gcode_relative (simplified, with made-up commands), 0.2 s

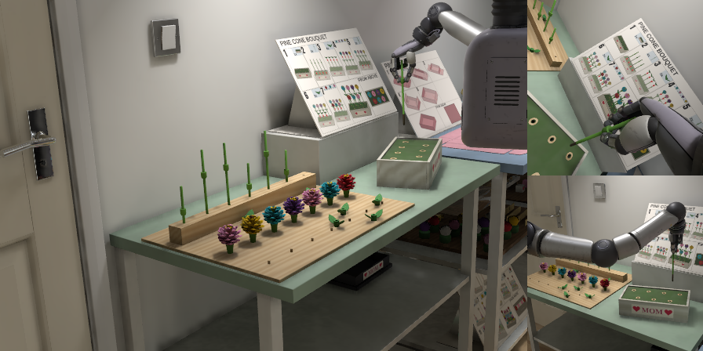R 363 -620 1026, 2 1 -100, 100 2 2, 6, tips 13 28 104, 20 47 106, 5 45 105, -9 35 50. Base. Camera -15 1337 1311, 37 -89 -27, -93 -38 -5

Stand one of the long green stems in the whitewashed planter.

G91 G1 X-2.8 Y-15.5 Z-19.6 A0.0 B0.0 C0.2 S0.0
